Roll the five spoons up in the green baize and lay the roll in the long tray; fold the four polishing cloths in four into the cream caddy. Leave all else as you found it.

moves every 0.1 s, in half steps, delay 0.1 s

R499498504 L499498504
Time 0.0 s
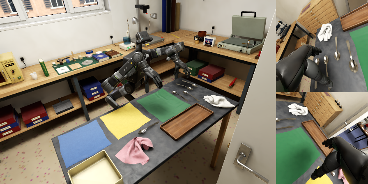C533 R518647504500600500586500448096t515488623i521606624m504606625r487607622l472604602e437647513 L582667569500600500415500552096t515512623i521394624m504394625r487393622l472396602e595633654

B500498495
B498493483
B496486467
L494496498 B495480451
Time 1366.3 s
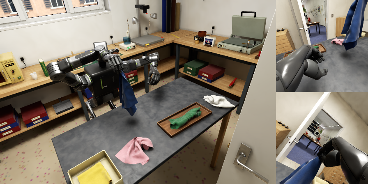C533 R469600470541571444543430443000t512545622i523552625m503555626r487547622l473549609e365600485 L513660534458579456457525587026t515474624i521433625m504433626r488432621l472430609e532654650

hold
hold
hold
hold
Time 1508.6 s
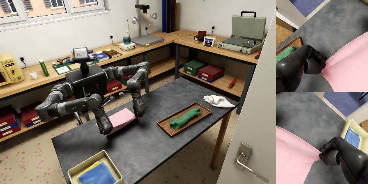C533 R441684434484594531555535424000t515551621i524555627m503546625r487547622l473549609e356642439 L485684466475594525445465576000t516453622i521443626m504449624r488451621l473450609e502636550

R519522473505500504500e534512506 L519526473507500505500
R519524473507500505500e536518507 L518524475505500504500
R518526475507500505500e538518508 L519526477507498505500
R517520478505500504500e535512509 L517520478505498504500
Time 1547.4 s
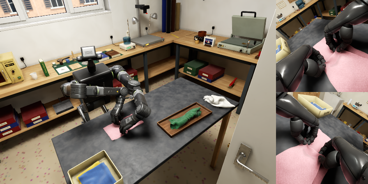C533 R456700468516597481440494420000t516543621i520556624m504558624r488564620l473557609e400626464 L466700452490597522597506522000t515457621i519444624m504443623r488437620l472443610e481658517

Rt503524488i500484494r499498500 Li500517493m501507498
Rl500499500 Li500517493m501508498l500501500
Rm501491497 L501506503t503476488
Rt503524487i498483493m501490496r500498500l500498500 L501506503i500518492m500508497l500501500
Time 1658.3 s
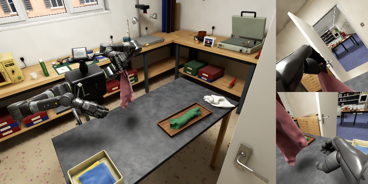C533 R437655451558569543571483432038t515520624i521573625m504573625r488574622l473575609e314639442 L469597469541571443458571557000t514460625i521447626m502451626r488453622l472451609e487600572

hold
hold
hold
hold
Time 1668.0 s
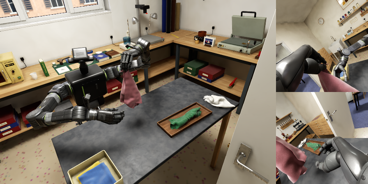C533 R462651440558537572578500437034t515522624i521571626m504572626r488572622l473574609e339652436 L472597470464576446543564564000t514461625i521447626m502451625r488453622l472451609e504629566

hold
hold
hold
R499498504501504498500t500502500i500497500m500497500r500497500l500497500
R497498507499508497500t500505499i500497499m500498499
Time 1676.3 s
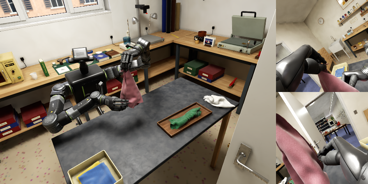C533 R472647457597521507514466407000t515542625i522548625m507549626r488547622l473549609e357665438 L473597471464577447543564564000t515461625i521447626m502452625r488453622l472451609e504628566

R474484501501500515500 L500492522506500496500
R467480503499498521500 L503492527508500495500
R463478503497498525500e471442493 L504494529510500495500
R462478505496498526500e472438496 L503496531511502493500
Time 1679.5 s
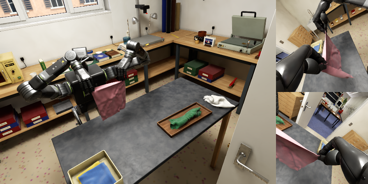C533 R422624462514598490558483420000t515543625i522550626m507551627r488547622l473549609e338612449 L464624492488599491555514582000t515460625i521447626m502451626r488453622l472451609e504624574

R498498499
hold
hold
hold
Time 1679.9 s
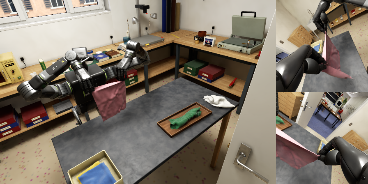C533 R422624462514598490558483420000t515543625i522550626m507551627r488547622l473549609e338612449 L464624492488599491555514582000t514460625i521447626m502451626r488453622l472451609e504624574

hold
hold
hold
hold
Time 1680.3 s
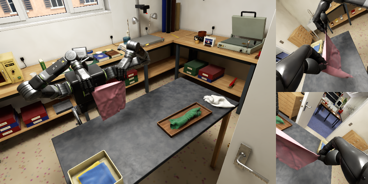C533 R422624462514598490558483420000t515543625i522550626m507551627r488547622l473549609e338612449 L464624492488599491555514582000t515460625i521447626m502451626r488453622l472451609e504624574

hold
hold
hold
hold
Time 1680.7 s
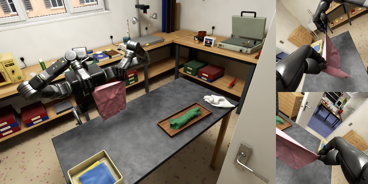C533 R422624462514598490558483420000t515543625i522550626m507551627r488547622l473549609e338612449 L464624492488599491555514582000t515460625i521447626m502451626r488453622l472451609e504624574

hold
hold
hold
hold
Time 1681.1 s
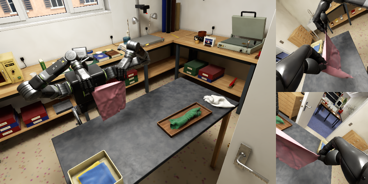C533 R422624462514598489558483420000t515543625i522550626m507551627r488547622l473549609e338612449 L464624492488599491555514582000t515460625i521447626m502451626r488453622l472451609e504624574

hold
hold
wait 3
L499498502501502498500
L499498502501506498500
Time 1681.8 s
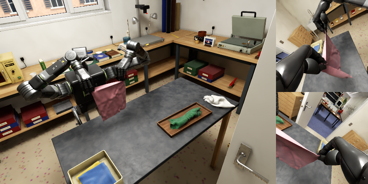C533 R422624462514598489558483420000t515543625i522550626m507551627r488547622l473549609e338612449 L464624492488599491555514582000t515460625i521447626m502451626r488453622l472451609e504624574

L499498502503512499500
R496500500 L501498503503518499500
L499498502503522499500
R497500501500500500500 L499498502501526498500
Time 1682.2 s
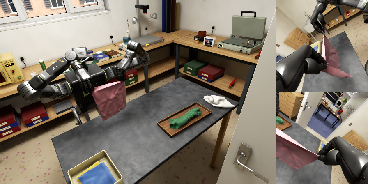C533 R422624462514598489558483420000t515543625i522550626m507551627r488547622l473549609e338612449 L464624492488599494564513576000t515460625i521447626m502451626r488453622l472451609e503625571

L499498502501528496500
R497500501 L499498502503528497500
R497500503 L497498503503528497500
R497500503502500501500 L497500503503528497500
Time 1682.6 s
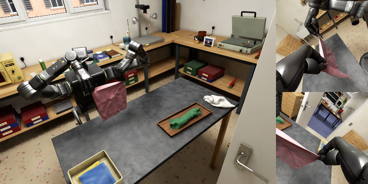C533 R422624462514599489558483420000t515543625i522550626m507551627r488547622l473549609e338612449 L464624492488599497576511564000t515460625i521447626m502451626r488453622l472451609e503626567

L497500503501530496500e490494475
R497500501 L499500504501530498500
R497502503502500501500 L499500504503528499500
L497500503503528499500
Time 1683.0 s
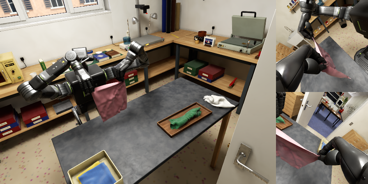C533 R422625462513599490558484420000t515543625i522550626m507551627r488547622l473549609e338612449 L464624493489599500587509548000t515460625i521447626m502451626r488453622l472451609e501625562

R496502505502500501500 L497502503503528497500
R497502503502500501500 L496504505503528497500
R495504502503500503500 L496504505503528499500
R495504502 L496502505503528499500
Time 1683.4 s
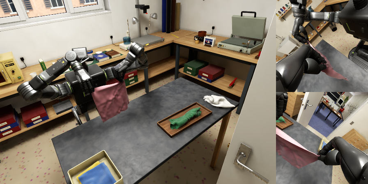C533 R422625463513599492558486420000t515543625i522550626m507551627r488547622l473549609e338612449 L464625493491600504595507531000t515460625i521447626m502451626r488453622l472451609e499625556

R496504505 L498502506503528499500
R496502505502500501500 L498504506503528497500
R497502503504500501500 L499504504503524497500
R497502503 L497502503503522499500
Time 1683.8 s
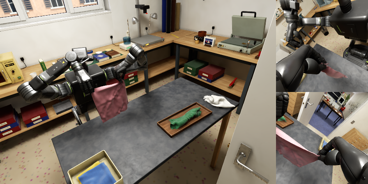C533 R421627463511599494558488420000t515543625i522550626m507551627r488547622l473549609e338613449 L463627494494600507599506510000t515460625i521447627m502451625r488453622l472451609e497626549

Re495496502 L499500504503516499500e491494490
R497500503 L499500504501510498500
hold
hold
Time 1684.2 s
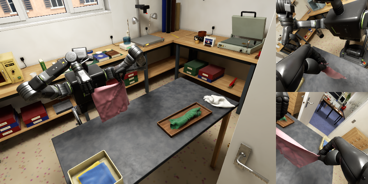C533 R421627463511599495558489420000t515543625i522550626m507551627r488547622l473549609e337612449 L463627494495599509600505502000t515460625i521447627m502451625r488453622l472451609e495625548

L499498502500500500500
hold
hold
hold
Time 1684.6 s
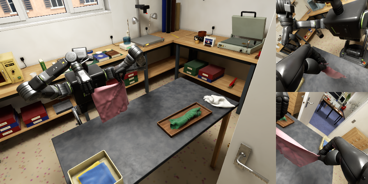C533 R421627463511599495558489420000t515543625i522550626m507551627r488547622l473549609e337612449 L463627494495599509600505502000t515460625i521447627m502451625r488453622l472451609e495625548

hold
hold
hold
hold
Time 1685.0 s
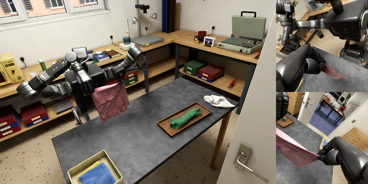C533 R421627463511599494558489420000t515543625i522550626m507551627r488547622l473549609e337612449 L463627494495599509600505502000t515460625i521447627m502451625r488453622l472451609e495625548

hold
R499500504 L499502504
R496506505501500503500 L498506506
R495514509e496500500 L496514511
R493520512503500503500 L492520514
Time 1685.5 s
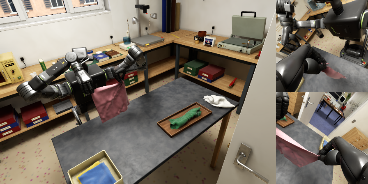C533 R421628464511599495558490420000t515543625i522550626m507551627r488547622l473549609e337612449 L463628495495599509600505502000t515460625i521447627m502451625r488453622l472451609e496626548

R492524516 L492526516
R493528519504500501500 L493528519
R493532519504500501500 L493532519
R491532518505500504500 L492532521e518520526
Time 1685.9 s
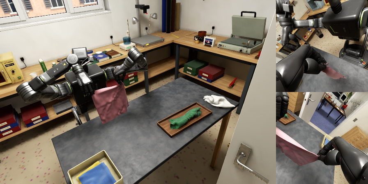C533 R419634467509600497558492419000t515543625i522550626m507551627r488547622l473549609e337613448 L462633498495599509600505502000t515460625i521447627m502452625r488453622l472451609e500631553

R492532516 L493532519e515518523
R492532514503500503500 L494532517e514518520
R495532509505500504500 L496532509e511520515
R499530502505500504500 L501530503
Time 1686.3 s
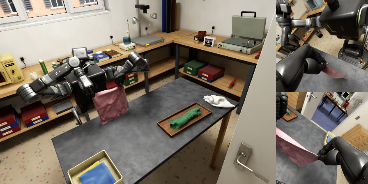C533 R418640469507600499559495419000t515543625i522550626m507551627r488547622l473549609e337615448 L461639501495599509600505502000t515460625i521447627m502451625r488453622l472451609e502633556

R503532493505500504500 L504532495
R508532486505498504500 L507530488
R509530482507498505500 L508530484
R509530482507500505500 L509530482
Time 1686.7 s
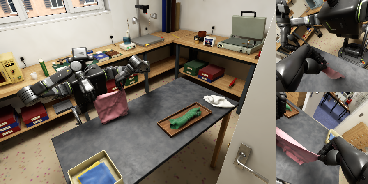C533 R419647468504600503559500419000t515543625i522550626m507551627r488547622l473549609e338619445 L462647499495599509600505502000t515460625i521447627m502451625r488453622l472451609e504638556

R510530480507500505500 L511530483
R510530480505500504500 L511530481
R513528477505500504500 L512530479
R514528475505500504500 L513530477500498500500
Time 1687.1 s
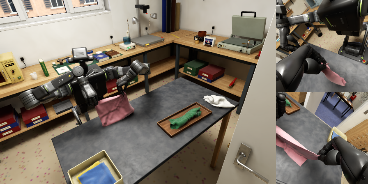C533 R421653465501600507559505419000t515543625i522550626m507551627r488547622l473549609e338622444 L464652496495599509600505502000t515460625i521447627m502451625r488453622l472451609e504640555

R514528473505500504500 L515528476500496500500
R516528474505500504500 L515526476e497506490
R516528474505500504500e510514495 L515526476
R516528474505500504500 L516526474498496499500
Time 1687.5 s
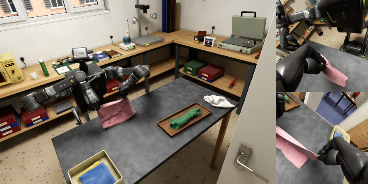C533 R425659459498599511559510420000t515544624i522550626m507551627r488547622l473549609e340627442 L467659490494599509600506504000t515460625i521447627m502451625r488453622l472451609e503643552

R516526474505500504500 L516528474
R517528472507500505500 L516528474501496498500
R517526472507500505500 L518528475501496498500
R517526472505500504500 L518526475500494500500
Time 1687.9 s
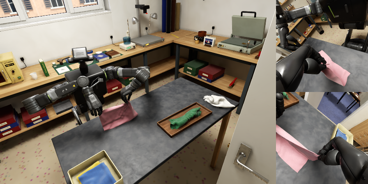C533 R428664454495599515558515420000t515544624i522550626m507551627r488547622l473549609e342630441 L470664485494599509600505506000t515460625i521447627m502451625r488453622l472451609e502645550

R516526474505500504500 L516526474498494499500
R516526474505500504500 L515526476498494499500
R517526472507500505500 L518528475498492499500
R519528473507500505500 L518526475498492499500
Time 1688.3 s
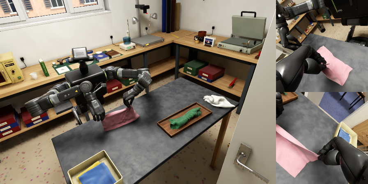C533 R432671448492598520558521421000t515544624i522550626m507551627r488547622l473549609e346634440 L474671479494599508599505510000t515460625i521447627m502451625r488453622l472451609e501648546

R519528473507500505500 L516526474498492499500
R519528473505500504500 L516526474498492499500
R517526472505500504500 L518526475498492499500
R518526475507500505500 L518526475499490497500
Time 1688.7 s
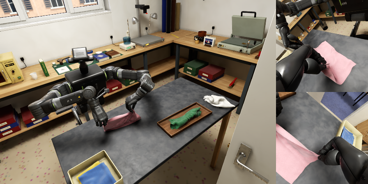C533 R435676443489596524557526422000t515544624i522550626m507551627r488547622l473549609e348637439 L477676474493600507599506515000t515460625i521447627m502451625r488453622l472451609e500649544

R516524474507500505500e521508501 L515526476499490497500
R518524475505500504500 L515526476498490499500
R518522475505500504500 L515524478498490499500e492504486
R518522475507500505500 L515522478498488499500
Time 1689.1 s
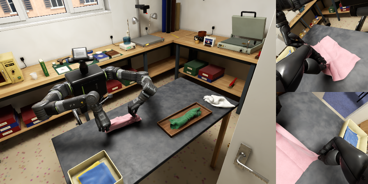C533 R439681438486595528556531423000t515544624i522551626m507551627r488547622l473549609e353639439 L481681468494600506598505522000t515460625i521447627m502451625r488453622l472451609e498652541

R516522474507500505500t504534481 L514520480496488499500
R516522474505500504500 L514520480496488499500
R518522475505500504500 L514520480496488499500
R518520475505500504500 L514520480498486499500
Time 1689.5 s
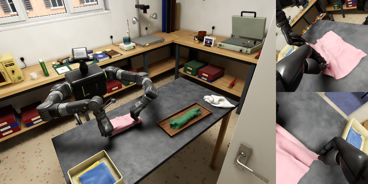C533 R442686432483593533555537425000t515544624i523551626m507551627r488547622l473549609e358642440 L484686464493600504596505529000t515460625i521447627m502451625r488453622l472451609e497653539

R517520477505500504500 L514522480498488499500
R515520476505502504500 L513520482498488499500
R515518478505502504500 L513518483497488497500
R514516480505500504500 L510516485497490497500
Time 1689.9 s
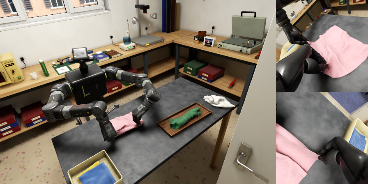C533 R446690427480591536554541426000t515544624i522551626m507551627r488547622l473549609e364645441 L487690459493600502593506537000t514460625i521447627m502451625r488453622l472451609e496655537

R513514483505500504500 L509514486497490497500
R510512485505500504500 L507512488496492499500
R510512485505500504500 L508512490496492499500
R510512485505500504500 L508512490498492499500
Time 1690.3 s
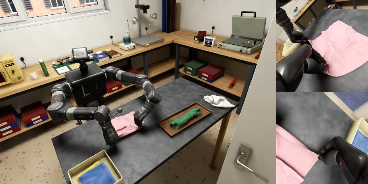C533 R449694423477589540552545428000t515544624i522551626m507551628r488547622l473549609e370647443 L489694456495600500590505543000t514460625i521447627m502451626r488453622l472451609e496656537

R509512486505500504500 L508512490498492499500
R507510488 L505508491498492499500
R503506493502500501500 L502506494
R501502496502500501500m498485492 L501502498499496497500
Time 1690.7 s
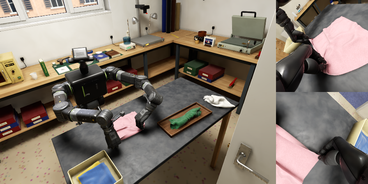C533 R451696420475587543551549430000t515544624i522551626m507552628r488547622l473549609e376648446 L491696453495600498588505547000t514460625i521447627m502451626r488453622l472451609e495657536

L500500500
hold
hold
hold
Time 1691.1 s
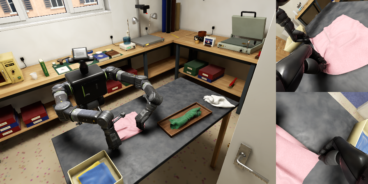C533 R452697420475586544551550430000t514544624i522550626m503550627r488547622l473549609e378649446 L491697453496600498587505549000t514460625i521447627m502451626r488453622l472451609e495658536

hold
Rt505529484i497482491m501490493r500502500l499502500
Rt503511494i499496497m501501497r499508500l499506501
Rt501489500i500511500m501517501r499518500l499516501
Rt501481501i499512499m501516500r500519500l500518500 L499498502500500500500
Rt501478501i498517499m501516499r501513500
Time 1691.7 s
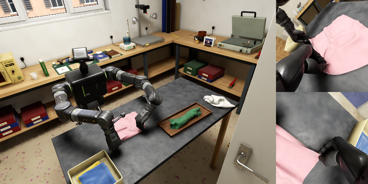C533 R451697420475586544551550430001t514542623i522556626m503558627r487559622l472559610e378649446 L491697453496600498587505549000t514460625i521447627m502451626r488453622l472451609e495658536

Rt501485501i499512500m501507499r501507500l501507499
Rt500495500i500506500m501503499l500504500 L495498502
hold
Rt500502500i500499500
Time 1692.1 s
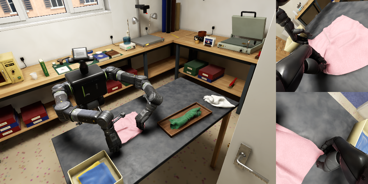C533 R451697420475586544551550430029t515525624i521569625m504569625r488569622l472571610e378649446 L491697453496600498587505549000t514460625i521447627m502451626r488453622l472451609e495658536

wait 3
L499496502
R498494499498500499500 L500494500500498500500
R501490498 L503490499502496501500
R501486496497500497500 L505488498501492503500
R501484496495500496500 L508484495503490503500
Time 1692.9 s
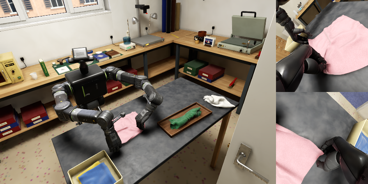C533 R452696419475587543551550430028t515526624i521569625m504569625r488569622l472571610e378648446 L492697453495600498587505550000t514460625i521447627m502451626r488453622l472451609e495657536

R500480494493500495500 L509482493505486504500
R500476496491500495500 L510480491506484502500
R496472499490500492500 L514480490507480503500
R496470505488500491500e474484490 L517480489507476505500
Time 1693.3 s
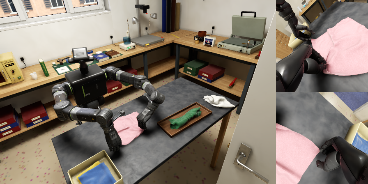C533 R452693418477589539552545428028t515526624i521569625m504569625r488569622l472571610e377647446 L494694451493600501582505557000t514460625i521447627m502451626r488453622l472451609e493656534

R494468511487500489500e464480487 L517482489508472507500
R491466514485500488500 L519484490508470507500
R487466518483500487500 L521486491508468507500
R485468524482500487500 L519488490507468509500
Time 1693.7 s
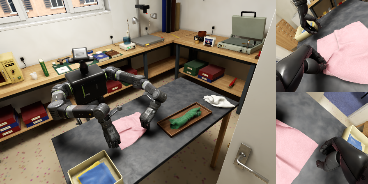C533 R452687419485594530556533424028t515526624i521569625m504569625r488569622l472571610e367642442 L498690448487599505568505573000t514460625i521447626m502451626r488453622l472451609e490653530

R479472533481500489500 L520490493507468509500
R475478538481500489500 L517494494508472507500
R474482540483500489500 L513498494506476507500
R478488535486500491500 L508500495504480506500
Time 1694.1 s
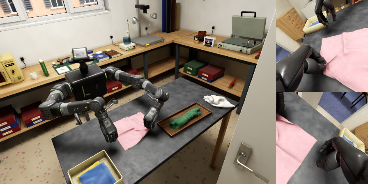C533 R448682425493598517558518420028t515526624i521569625m504569625r488569622l472571610e357640440 L502689446480598507551504586000t514460625i521447626m502451626r488453622l472451609e488652528

R484490526489500494500 L507500498503486503500
R490494515 L502498501502492501500
R495496507
hold
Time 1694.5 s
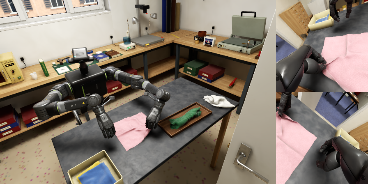C533 R446681429497599510558510419028t515526624i521569625m504569625r488569622l472571610e353639439 L504689445477597507544504590000t514460625i521447626m502451626r488453622l472451609e488652527

L499500504500500500500
hold
hold
L496496505
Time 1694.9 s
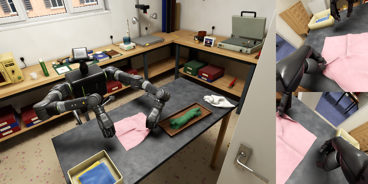C533 R446681429496599511558511419028t515526624i521569625m504569625r488569622l472571610e353639439 L504689445477597507544503590000t514460625i521447626m502451626r488453622l472451609e487652527

hold
hold
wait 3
R501498503
hold
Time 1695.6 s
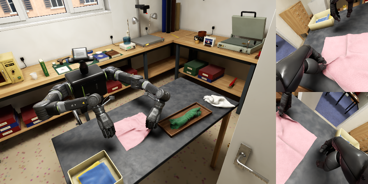C533 R446681429496599511558511419028t515526624i521569625m504569625r488569622l472571610e353639439 L504689445477597507544503590000t514460625i521447626m502451626r488453622l472451609e488652527

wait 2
Lt506463481
Lt504474488i499515494m502503497r499495500l499495501
Lt502496497i500498499m502490500r500489500l499487501
Lt501513499i499486500m501483500r499480500l500481500
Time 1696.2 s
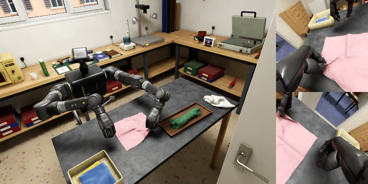C533 R446681429496599511558511419028t515526624i521569625m504569625r488569622l472571610e354639439 L504689445477597507544503590000t514460625i522447627m502451626r488453622l472451609e488652527

Lt501517500i499484499m501485500r500485500l500484500
Lt501519501i499485499m501487500l501492499
Lt500508501i500494499m501494500r501495500l501495499
Lt500501500i500499500m500498500
